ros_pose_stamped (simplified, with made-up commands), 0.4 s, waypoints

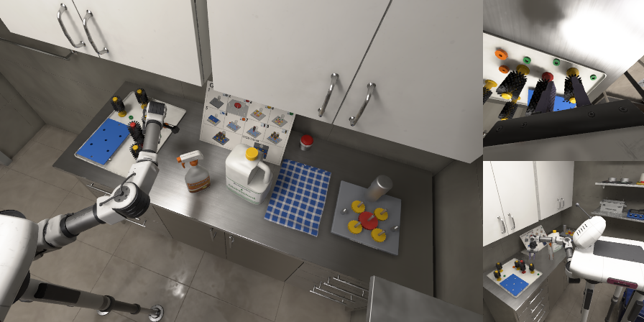R 746 -231 134, 3 32 -95, -96 -25 -12, 32. Base. Camera 72 -668 1124, 53 3 -85, 10 -99 3
pose: {position: {x: 0.7459, y: -0.2310, z: 0.1344}, orientation: {x: -0.788, y: 0.595, z: 0.084, w: 0.137}}
gripper: {position: 0.0321}
base: {forward: 0.0000, left: 0.0000, turn_left: 0.000}

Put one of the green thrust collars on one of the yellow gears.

pose: {position: {x: 0.8616, y: -0.2058, z: 0.0481}, orientation: {x: -0.648, y: 0.739, z: 0.118, w: 0.138}}
base: {forward: 0.0001, left: -0.0003, turn_left: 0.000}
